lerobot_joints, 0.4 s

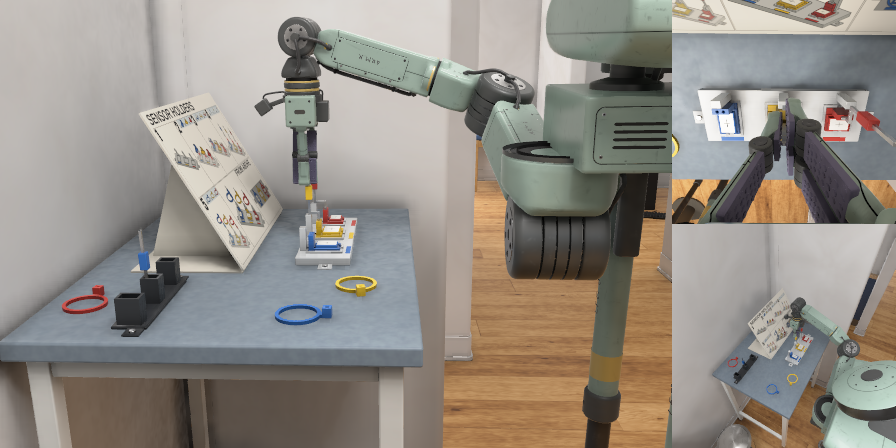R joints 92 109 -74 82 -73 107 -6, 584 -404 129, 1 0 -100, 1 -100 0, 3. Torso joints 574. Base. Camera 420 823 369, 8 -96 -26, -100 -8 -2
{"j1.pos": 92.0, "j2.pos": 108.5, "j3.pos": -74.3, "j4.pos": 81.5, "j5.pos": -73.2, "j6.pos": 107.2, "j7.pos": -5.7, "grip.pos": 2, "t1.pos": 573.8, "forward.pos": 0.0, "left.pos": 0.0, "turn_left.pos": 0.0}

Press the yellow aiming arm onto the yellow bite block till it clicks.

{"j1.pos": 92.5, "j2.pos": 107.1, "j3.pos": -75.3, "j4.pos": 83.0, "j5.pos": -73.9, "j6.pos": 106.1, "j7.pos": -5.3, "grip.pos": 0, "t1.pos": 572.6, "forward.pos": 0.0, "left.pos": 0.0, "turn_left.pos": 0.0}
